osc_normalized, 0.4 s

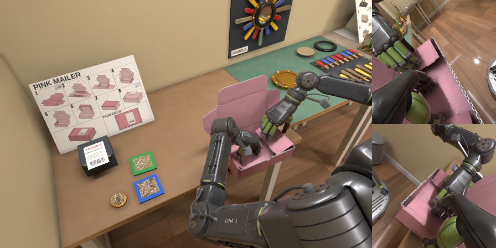R 441 -92 64, 0 0 -100, -9 100 0, 55, tips 15 11 125, 21 81 125, 4 81 125, -13 81 121, -27 82 109. L 435 42 17, 0 2 -100, -6 100 2, 55, tips 15 -15 124, 21 -89 124, 4 -80 124, -12 -83 121, -28 -85 109. Base. Camera -31 450 786, 67 -25 -70, -42 -90 -8

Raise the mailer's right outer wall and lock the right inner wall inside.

[0.028, -0.021, -0.089, -0.036, -0.079, 0.031, -0.01, 0.000, 0.034, 0.000, 0.000, 0.005, 0.000, 0.001, 0.007, -0.001, 0.000, -0.038, 0.000, -0.001, -0.037, 0.000, 0.000, 0.000, 0.000, 0.000, 0.000, 0.000, -0.13, 0.000, 0.000, 0.000, 0.000, 0.000, 0.000, 0.000, 0.000, 0.000, 0.000, 0.000, 0.000, 0.000, 0.000, 0.000, 0.000, 0.000, 0.000]
